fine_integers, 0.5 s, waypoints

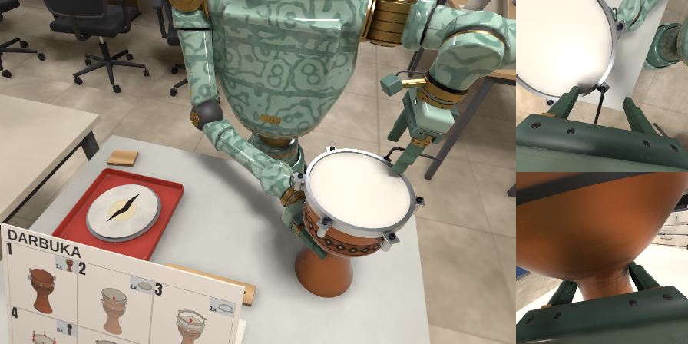R 486 222 129, 63 77 -10, 77 -63 0, 82. L 392 283 335, 0 -13 -99, -100 -5 0, 80. Base. Camera 895 110 732, -68 -12 -72, -23 97 5
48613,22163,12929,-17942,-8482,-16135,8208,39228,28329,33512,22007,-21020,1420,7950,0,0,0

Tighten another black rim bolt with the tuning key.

48658,22176,12923,-17969,-8493,-16135,7161,39256,28272,33514,21969,-20988,1451,4355,4,34,-1
